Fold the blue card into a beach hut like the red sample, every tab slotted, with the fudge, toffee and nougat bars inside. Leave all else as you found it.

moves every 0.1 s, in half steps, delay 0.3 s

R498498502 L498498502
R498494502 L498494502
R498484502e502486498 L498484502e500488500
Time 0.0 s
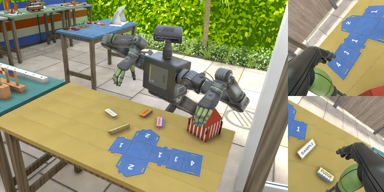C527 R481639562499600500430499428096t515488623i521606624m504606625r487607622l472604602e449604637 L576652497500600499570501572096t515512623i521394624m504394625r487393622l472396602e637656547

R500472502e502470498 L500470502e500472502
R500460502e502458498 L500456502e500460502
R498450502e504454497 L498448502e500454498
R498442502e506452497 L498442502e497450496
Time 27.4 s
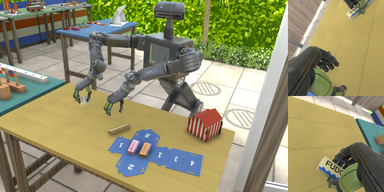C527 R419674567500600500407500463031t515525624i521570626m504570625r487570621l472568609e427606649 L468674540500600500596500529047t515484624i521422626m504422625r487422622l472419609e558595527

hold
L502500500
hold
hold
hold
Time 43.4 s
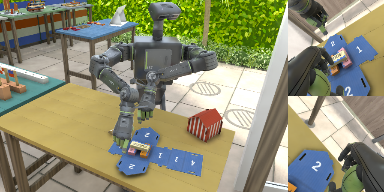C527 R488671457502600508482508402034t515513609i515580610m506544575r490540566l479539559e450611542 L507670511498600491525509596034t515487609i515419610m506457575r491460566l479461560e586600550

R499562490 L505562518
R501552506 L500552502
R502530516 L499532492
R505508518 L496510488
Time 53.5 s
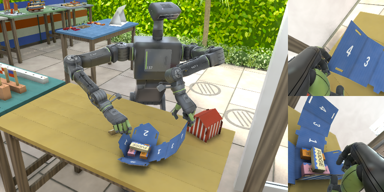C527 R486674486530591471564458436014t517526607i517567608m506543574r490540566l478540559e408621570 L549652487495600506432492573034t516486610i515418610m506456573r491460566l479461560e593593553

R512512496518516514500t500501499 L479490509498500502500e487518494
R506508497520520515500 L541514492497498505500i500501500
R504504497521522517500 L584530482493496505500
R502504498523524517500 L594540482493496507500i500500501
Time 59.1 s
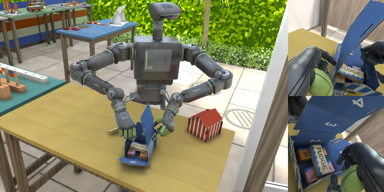C527 R491678484507599487547485413014t517526606i517567608m506543574r490540566l479539560e418625560 L519674491428565475474508596039t515489622i515414626m506456567r490459559l479460554e614628558

Lm500500503r500500502l500501502
Rm499500503 L500500500t500499500i500501500
Lt500496500i500504500m500500499l501500500
L498500500t501494499i501506500m500500497r500499498l501499498
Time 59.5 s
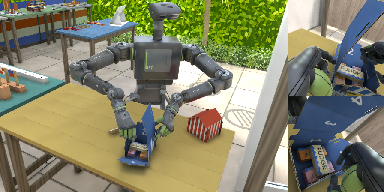C527 R491678484507599487547485413014t517526606i517567608m507543574r490540566l479539560e418625560 L519674491428565475474508596044t515493622i515411626m506456569r490459561l478460556e614628558

Lt501497499i501503500r500500497
Rt501502500 Lt500500499i501500500m500500498r500499497l500499498
Lt500502500i500498500r500500499
L502498502t500503500i500497500m500500501r500500501l500500501
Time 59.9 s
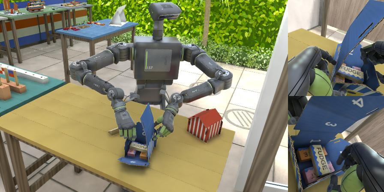C527 R491678484507599487547485413014t517526606i517567608m506543574r490540566l479539560e418625560 L519674491428565475474508596039t515489621i515414626m506456568r490459561l479460555e613628557

L505498505m500500502r500500502
R499512504 L505498509i500498500m500500503r500500503l500501502
L507498507t500501500m500500503l500501502
L508498503t500500499r500501502
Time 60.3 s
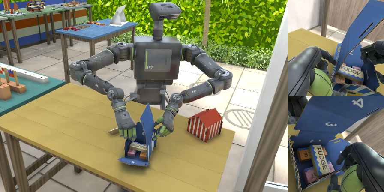C527 R491678484507599487547485413014t517527607i517567608m506543574r490540566l479539560e418625560 L519674491428565475474508596042t515491621i515412626m506456568r490459560l478459554e613628558

L508498499m500500502l501500502
Lr500500501
Rt501502499 L504498499r500500501
Rm501500503 Lm500500501
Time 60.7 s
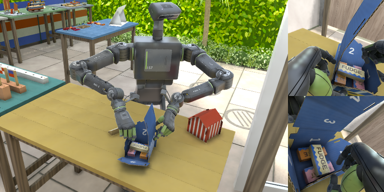C527 R490678484507599487547485413013t517527607i517567608m506543574r490540566l479539560e418625560 L520674492428565475474508596044t515493621i515410626m506456571r490459563l478460557e615628558

hold
hold
L495500497r500500501
L491500493
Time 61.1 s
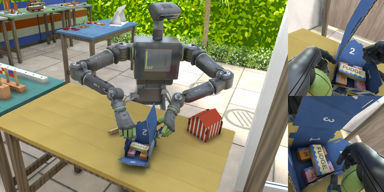C527 R490678484507599487547485413013t517527607i517567608m507543574r490540566l479539560e418625560 L521674492428565475474508596044t515493620i515410626m506456572r490460564l479460558e615628559

hold
Rm499500503
L500498500
Le498496498
hold
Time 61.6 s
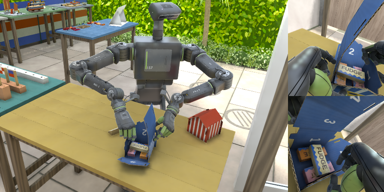C527 R490678484507599487547485413013t517527606i517567608m507543574r490540566l479539560e418625560 L520675491428565475474508596044t515493620i515410626m506456573r490460565l479460558e614628558

hold
hold
L498498500
L497498496
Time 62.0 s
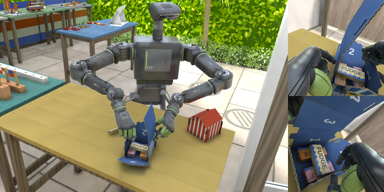C527 R490678484507599487547485413013t517527606i517567608m506543574r490540566l479539560e418625560 L520675491428565475474508596044t515493620i515410626m506456573r490460565l479460558e614628558

L497498494
L499498492
L499498492
L499498492
L499498494
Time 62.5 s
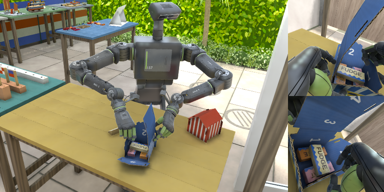C527 R490678484507599487547485413013t517527606i517567608m506543574r490540566l479539560e418625560 L519675490428565475474508596044t515493620i515410626m506456573r490460565l479460558e613628557

L497498494
L497498494
L499498496
hold
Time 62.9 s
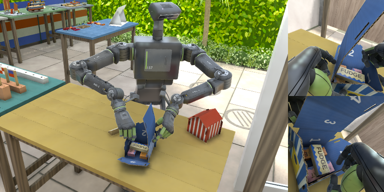C527 R490678484507599487547485413013t517527606i517567608m506543574r490540566l479539560e418625560 L519674488428565475474508596044t515493620i515410626m506456573r490460565l479460558e612628557

Rt501502499 L500500500
hold
hold
Rt500495499i499506500 L499498490
Rt499486506i497517508 L495498480e485492492
